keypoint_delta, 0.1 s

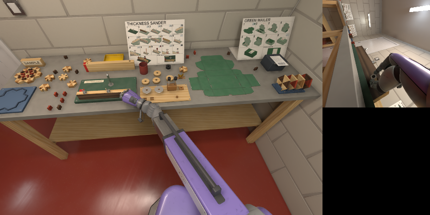R -230 683 605, -51 47 72, -72 -69 -7, 1, tips 14 32 123, 16 64 123, 7 33 74, -7 29 67, -17 31 60. Base. Camera 729, 0 80 60, 100 0 0

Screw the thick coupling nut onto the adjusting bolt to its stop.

R481488498542522504527527503t500498499i500503500m500500500r500500500l500500500 B500500500
